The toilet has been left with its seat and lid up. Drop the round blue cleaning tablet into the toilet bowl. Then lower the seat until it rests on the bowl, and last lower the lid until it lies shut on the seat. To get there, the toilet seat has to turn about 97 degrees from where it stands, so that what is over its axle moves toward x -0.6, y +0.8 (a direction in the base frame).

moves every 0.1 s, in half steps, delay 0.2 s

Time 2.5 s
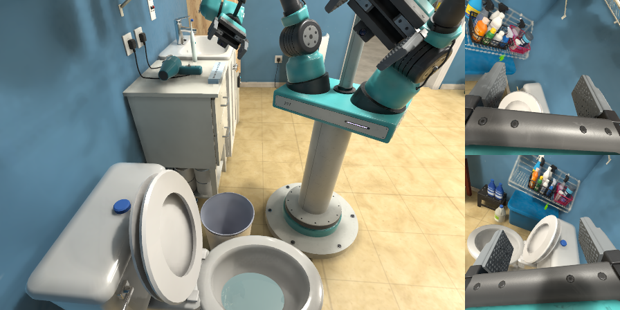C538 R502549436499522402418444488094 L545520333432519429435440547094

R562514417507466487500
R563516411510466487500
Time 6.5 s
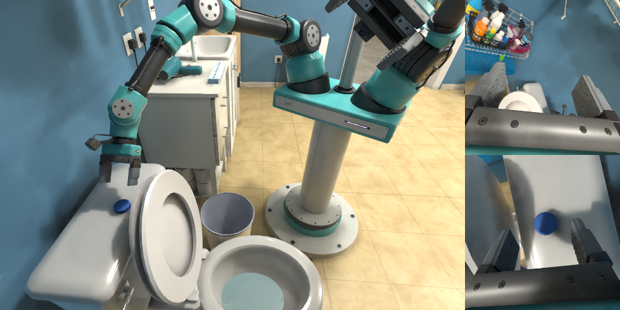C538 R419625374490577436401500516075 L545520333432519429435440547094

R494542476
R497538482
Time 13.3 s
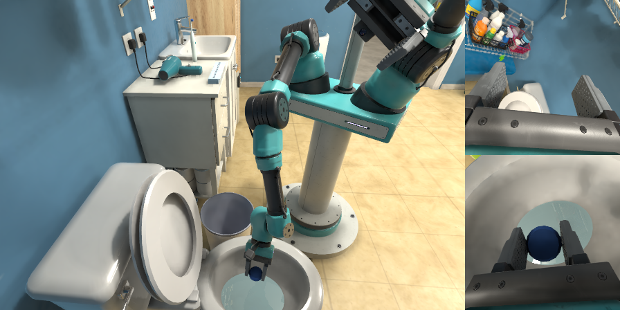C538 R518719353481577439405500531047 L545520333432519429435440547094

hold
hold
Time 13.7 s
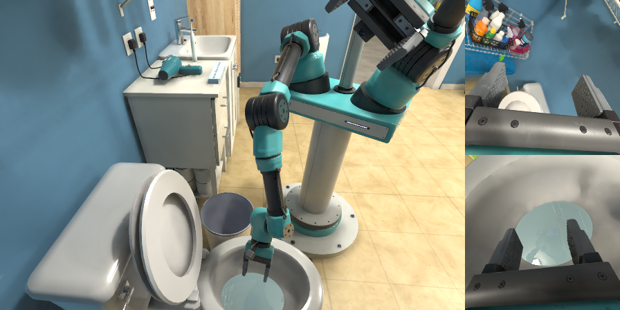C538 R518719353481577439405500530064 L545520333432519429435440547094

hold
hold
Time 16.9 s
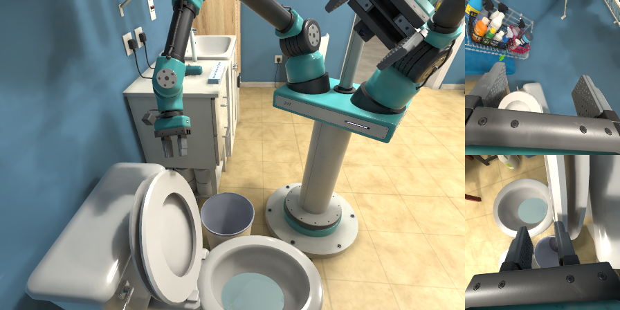C538 R458613391510580441402519510033 L545520333432519429435440547094

R487508493
R496504498
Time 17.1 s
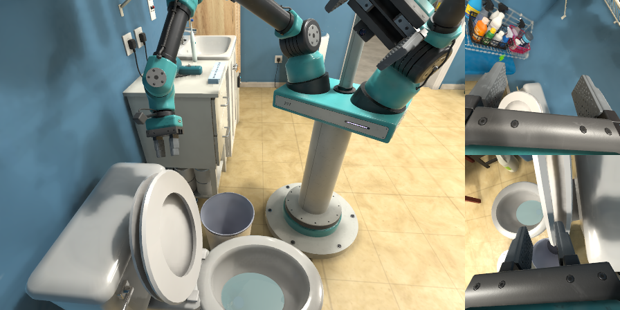C538 R453613390510580440402519509033 L545520333432519429435440547094

hold
hold
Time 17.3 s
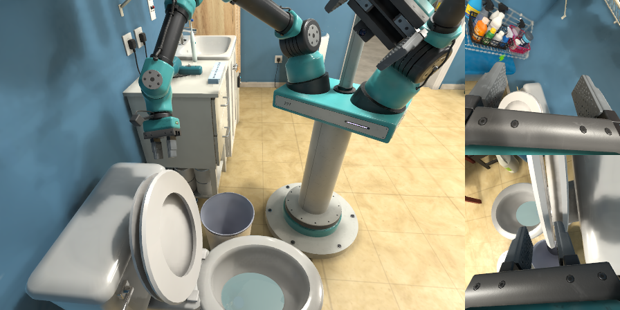C538 R452614390510579440402519509033 L545520333432519429435440547094

R502510493
R503520485
R503524480
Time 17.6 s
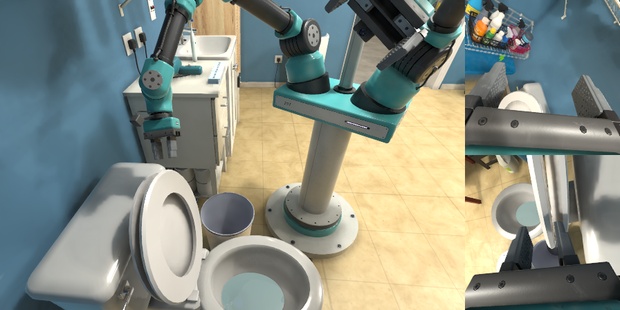C538 R452614390510579440402519509033 L545520333432519429435440547094

R504526479
R505526481
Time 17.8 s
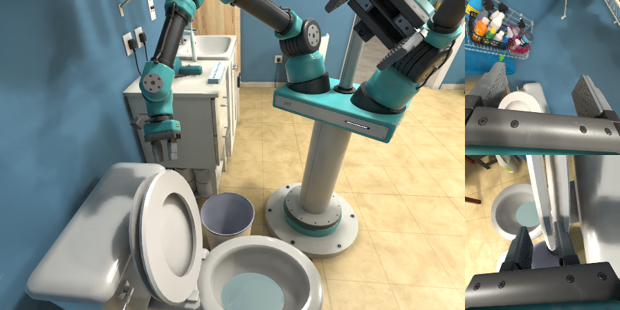C538 R452617388510579440402519509033 L545520333432519429435440547094

R504522482
R502520483
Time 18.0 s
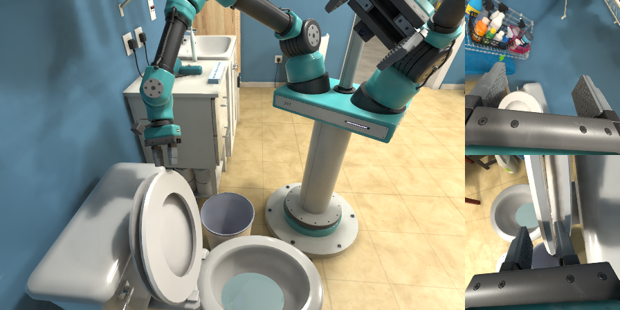C538 R453620385510579440402519509033 L545520333432519429435440547094

R502520486
R503518488
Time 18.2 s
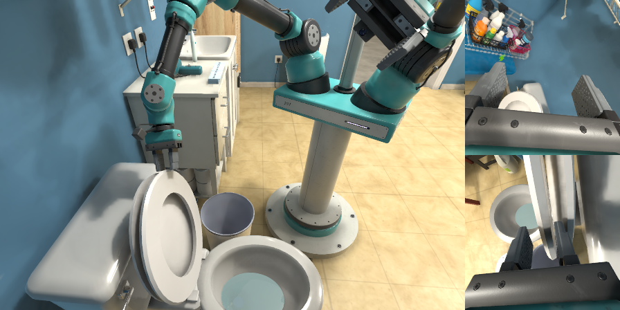C538 R453622383510579440402519509033 L545520333432519429435440547094

R503516488
R501510492
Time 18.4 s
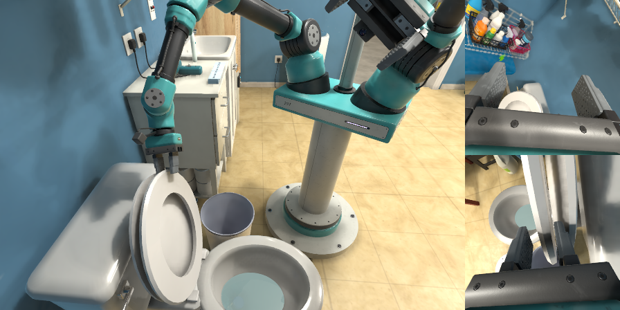C538 R453624382510579440402519509033 L545520333432519429435440547094

hold
R500500500
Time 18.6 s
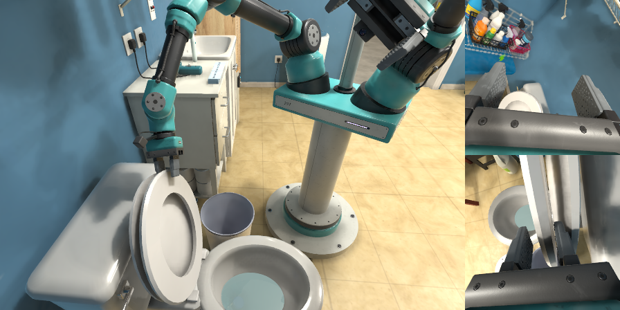C538 R454626381510579440402519509033 L545520333432519429435440547094

R500500500500500500496
hold
hold
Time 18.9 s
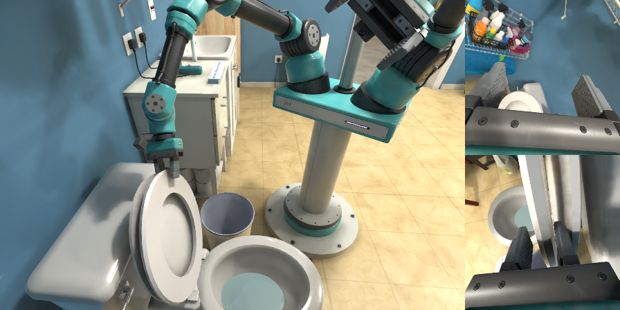C538 R454626381510579440402519509033 L545520333432519429435440547094

R500500500500500500496
hold
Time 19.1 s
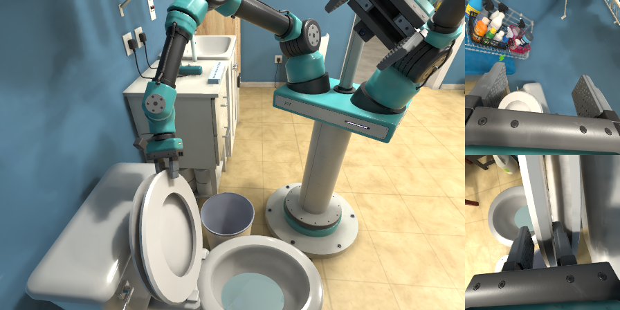C538 R454626381510579440402519509029 L545520333432519429435440547094

R500500500500500500496
hold
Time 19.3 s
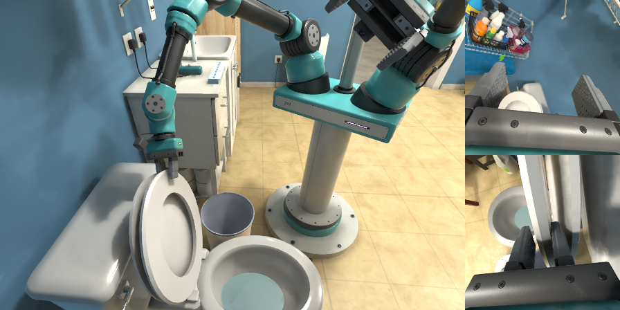C538 R454626381510579440402519509025 L545520333432519429435440547094

R500500500500500500496
hold
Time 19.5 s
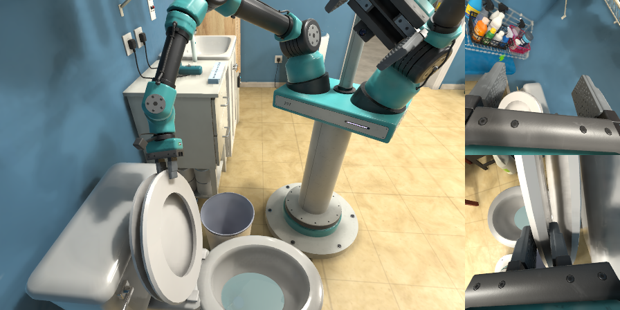C538 R454626381510579440402519509021 L545520333432519429435440547094

hold
R504498499
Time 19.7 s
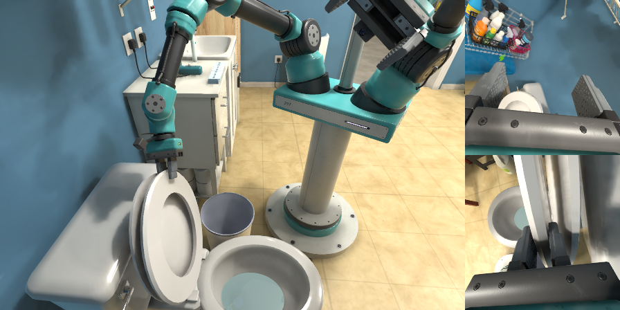C538 R454626381510579440402519509020 L545520333432519429435440547094

R516498498501500504496
R533494497500500510500
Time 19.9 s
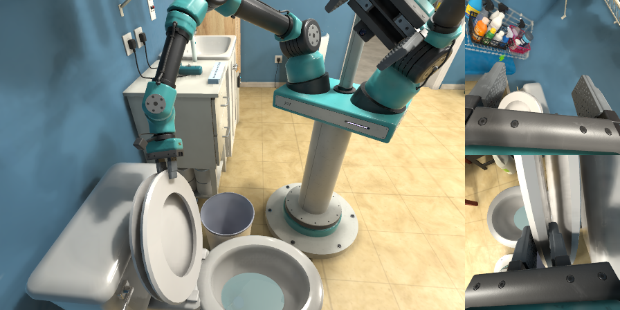C538 R454626381510579440402519509020 L545520333432519429435440547094

R556494494501500517500
R575494492502500522500
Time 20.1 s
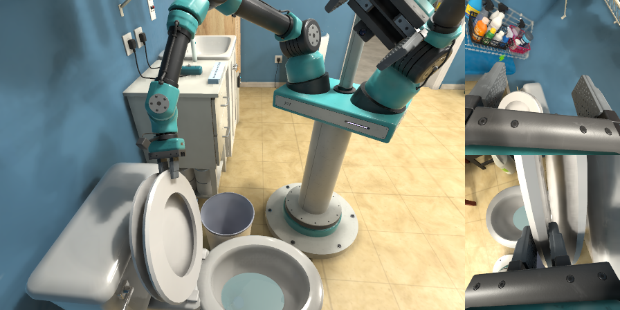C538 R456626380508580440402516509020 L545520333432519429435440547094

R582498492503500523500
R578502493503500523500
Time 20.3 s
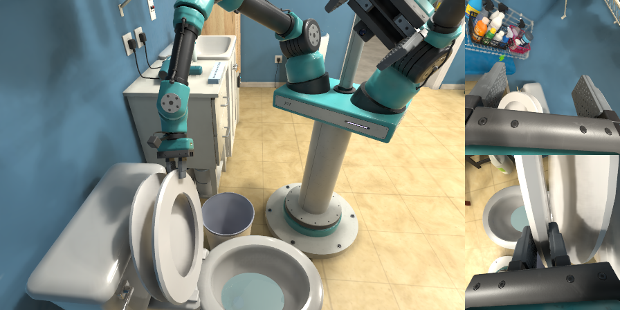C538 R465625380500580441401506509020 L545520333432519429435440547094

R575504492503500520510
R562506492502498516504
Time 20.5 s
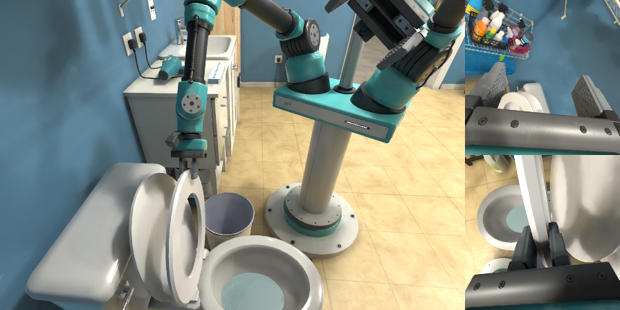C538 R471625379494581441400500509020 L545520333432519429435440547094

R555508496503498513500
R552510495504498512500
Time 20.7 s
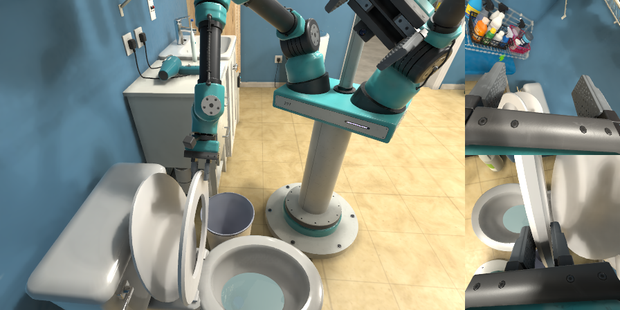C538 R480626378487580442401491508024 L545520333432519429435440547094

R555512496505498514506
R574520494507496515500
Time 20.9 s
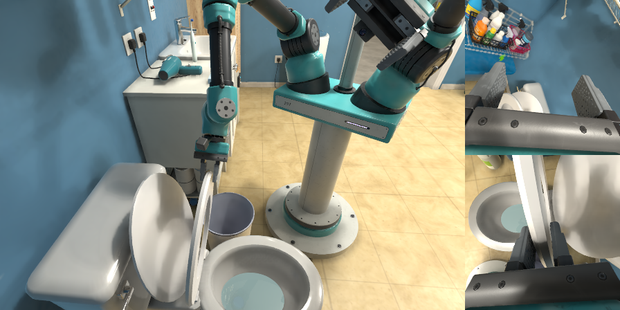C538 R485626378485581443401487508024 L545520333432519429435440547094

R594530491509492518508
R600540488510490520500
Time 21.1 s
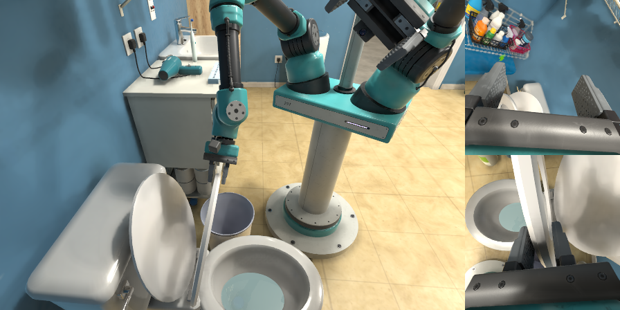C538 R491628377481581444402481507030 L545520333432519429435440547094

R598546490511490517507
R594552491511490514500
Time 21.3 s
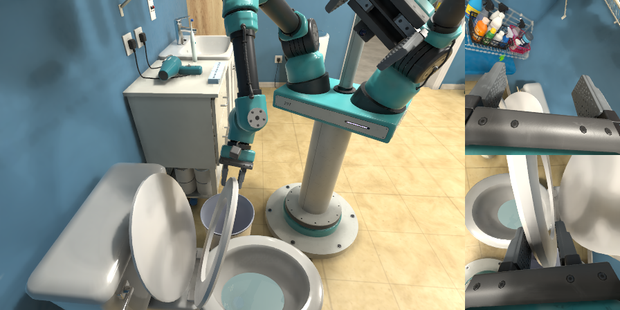C538 R505633376476581447404472501035 L545520333432519429435440547094

R589556491511488511506
R588564490513488510500
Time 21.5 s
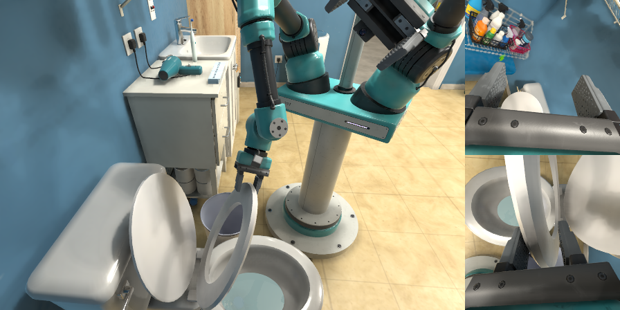C538 R515638375473582450406467496043 L545520333432519429435440547094

R585570490513488510506
R578576490510486510500
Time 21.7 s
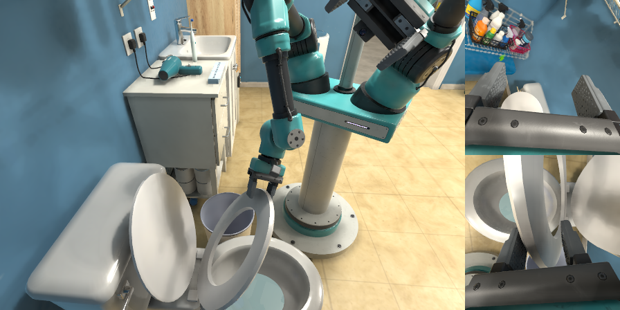C538 R525645374472583452407463490049 L545520333432519429435440547094

R573580489509488508505
R567586489512488509500
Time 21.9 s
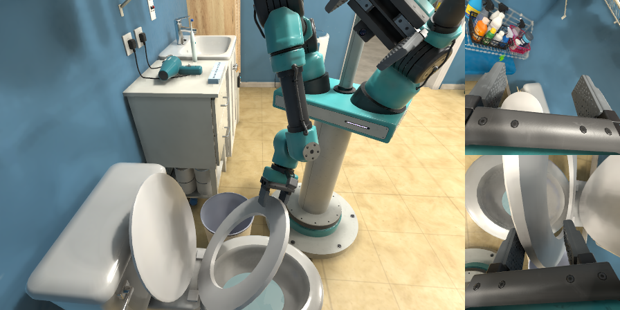C538 R534653373471584454410460484055 L545520333432519429435440547094

R560586489510488510506
R553590490509490511500
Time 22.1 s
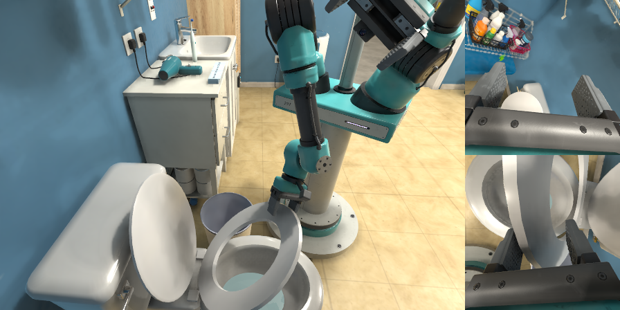C538 R540661372470585456411458480061 L545520333432519429435440547094

R551596491507492512500
R544598491505492514500
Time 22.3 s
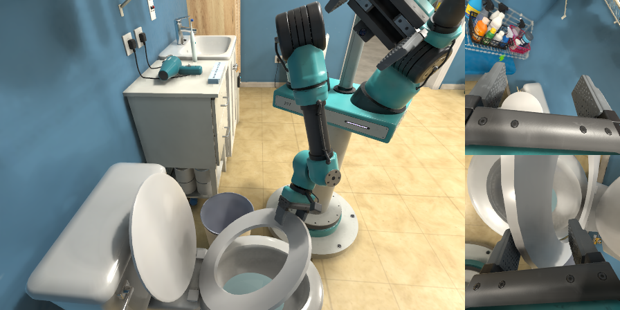C538 R547673370468585459415455473067 L545520333432519429435440547094

R537598492507492515500
R531600494505494516500
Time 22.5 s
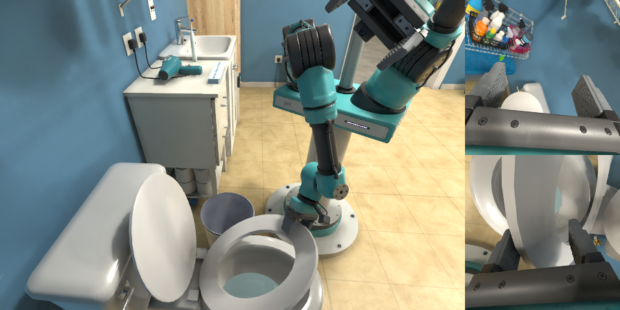C538 R552681370465585460417452471067 L545520333432519429435440547094

R525600493503494518503
R516590495502494522500
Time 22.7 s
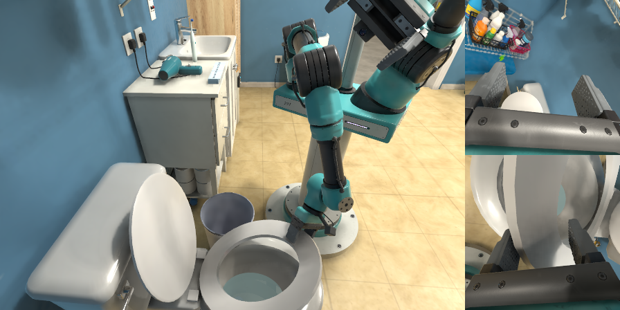C538 R556695369460583461422446467067 L545520333432519429435440547094

R510578497500496523500
R506558498501498517500
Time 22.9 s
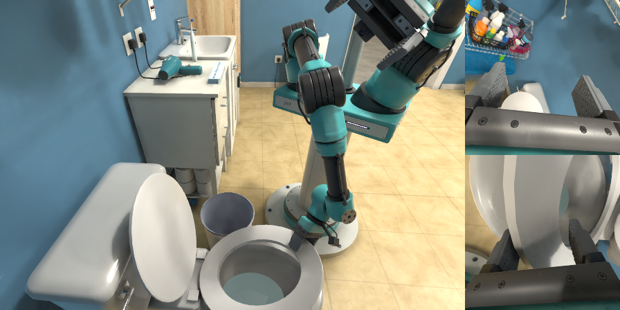C538 R558703369456581461426443465071 L545520333432519429435440547094

R503542498500498510500
R503532498
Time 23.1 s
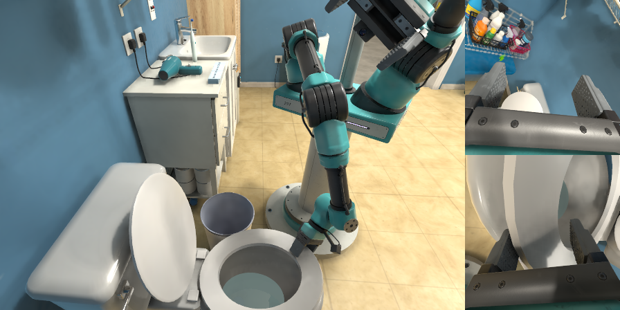C538 R559711369449577461432437464071 L545520333432519429435440547094

R506524501
R511514504
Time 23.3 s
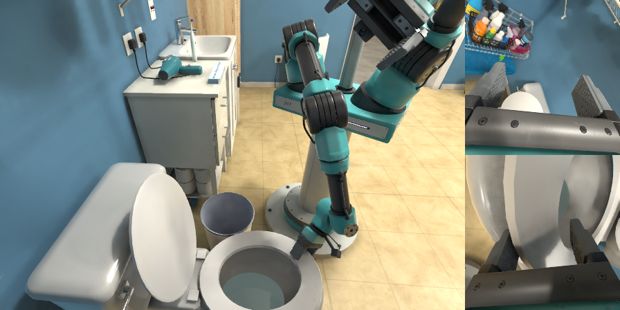C538 R560716369447575461434435463071 L545520333432519429435440547094

R516504508
R519502511
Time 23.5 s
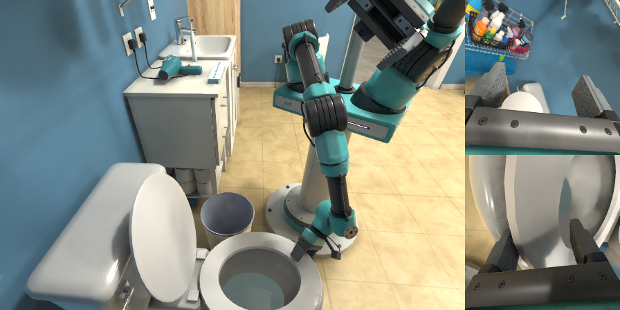C538 R561718369447575460434434463070 L545520333432519429435440547094

R521502514
R525502516
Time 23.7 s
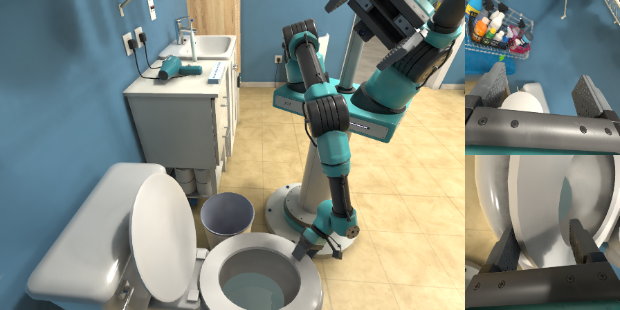C538 R562718369447575460434434463070 L545520333432519429435440547094

R525502516
hold
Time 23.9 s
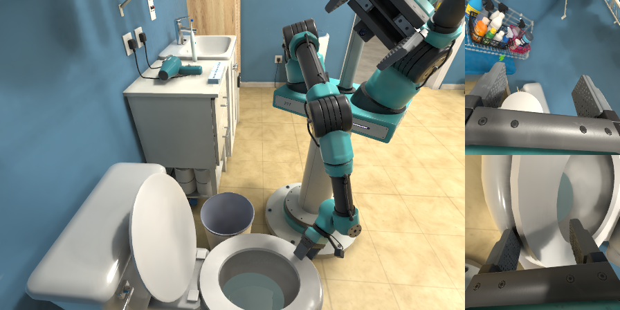C538 R564718371447575460434434463070 L545520333432519429435440547094

R504500502
hold
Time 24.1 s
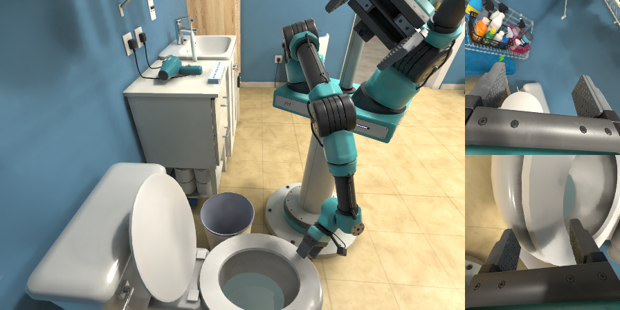C538 R567718372447575460434435463070 L545520333432519429435440547094

hold
R500486503502498496500
R498468504504496492500
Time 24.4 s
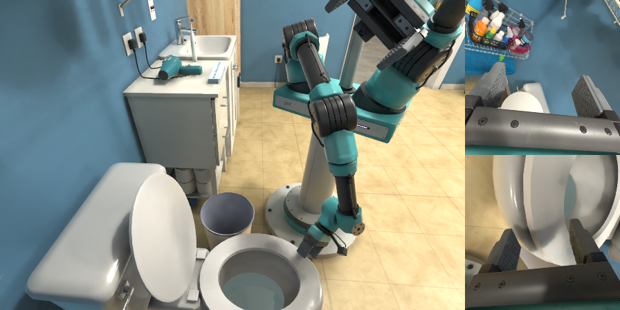C538 R567718372448575460434435463070 L545520333432519429435440547094

R491446507505498486500
R480432513505500481496
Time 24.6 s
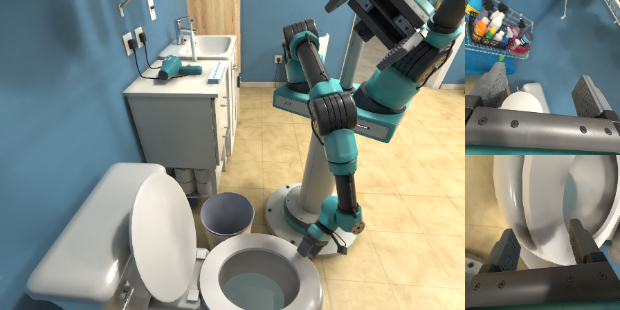C538 R567715373450577460432437462070 L545520333432519429435440547094

R465422517506502478500
R452418520506504475500
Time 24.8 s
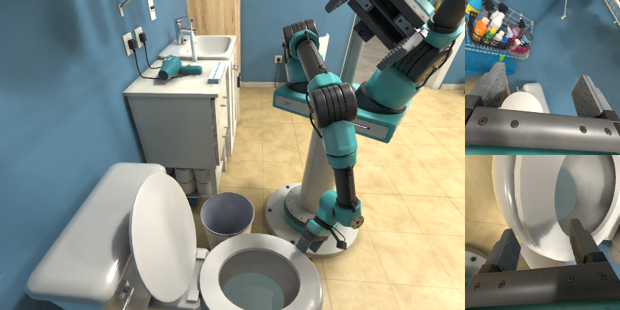C538 R566710374454580461430441461070 L545520333432519429435440547094

R443418521504508472496
R437420523502510473500
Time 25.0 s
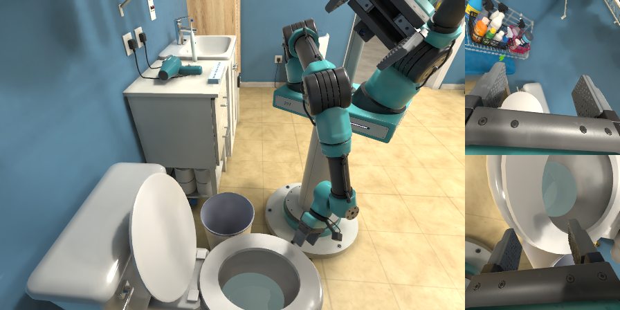C538 R561701376461585463424448460066 L545520333432519429435440547094

R434424526502512473496
R433426524500514474500
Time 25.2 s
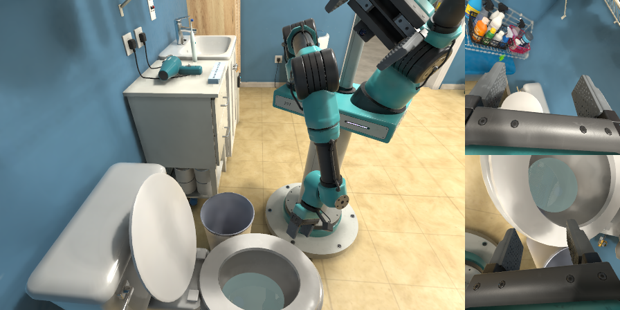C538 R553690379471589466417459463062 L545520333432519429435440547094

R427426523499514476496
R427428523497514477500
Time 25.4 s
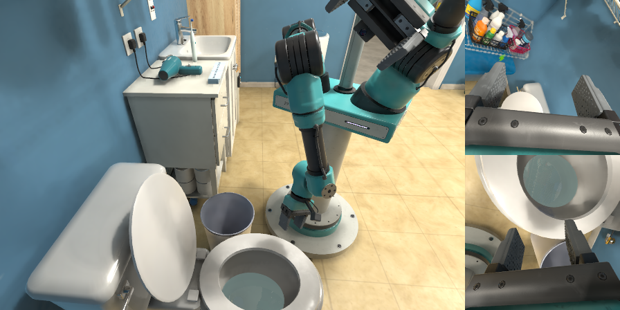C538 R548684381477592467412466466058 L545520333432519429435440547094

R427430523496514478496
R424430523496516478500
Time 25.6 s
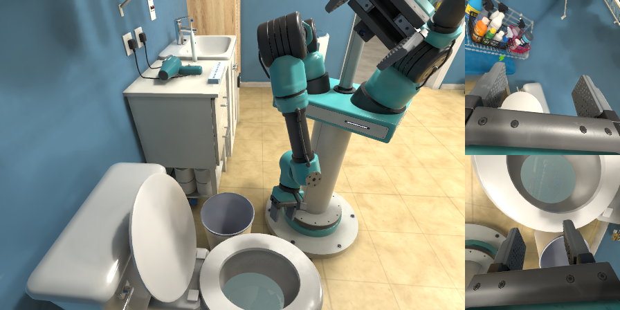C538 R540676384484593467408474471054 L545520333432519429435440547094

R425432520494516479496
R422432520493516481500
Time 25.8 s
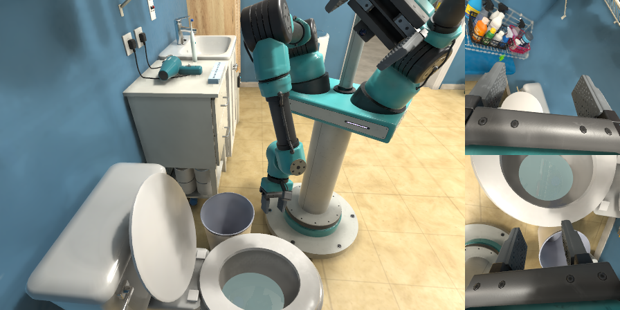C538 R532668386490593466405481476050 L545520333432519429435440547094

R421434518492514483496
R418434518492514483500
